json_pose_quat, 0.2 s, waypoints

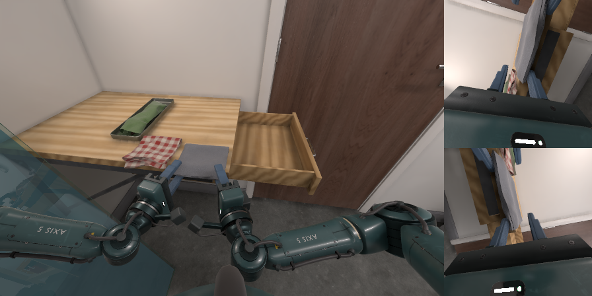R 442 23 832, 95 30 0, 0 0 100, 41. L 457 140 830, 96 -28 -1, -1 0 -100, 41. Base. Head 2 38. Camera 116 3 1180, 79 3 -61, 4 -100 0
{"right": {"position": [0.442, 0.023, 0.832], "rotation": [0.419, 0.419, 0.570, 0.570], "gripper": 0.041}, "left": {"position": [0.457, 0.140, 0.830], "rotation": [0.419, -0.427, 0.569, -0.565], "gripper": 0.041}, "base": [0.000, 0.000, 0.000], "head": [0.036, 0.662]}

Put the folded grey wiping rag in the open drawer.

{"right": {"position": [0.443, 0.023, 0.835], "rotation": [0.419, 0.419, 0.569, 0.570], "gripper": 0.037}, "left": {"position": [0.458, 0.140, 0.834], "rotation": [0.422, -0.424, 0.567, -0.566], "gripper": 0.036}, "base": [0.000, 0.000, -0.001], "head": [0.037, 0.662]}
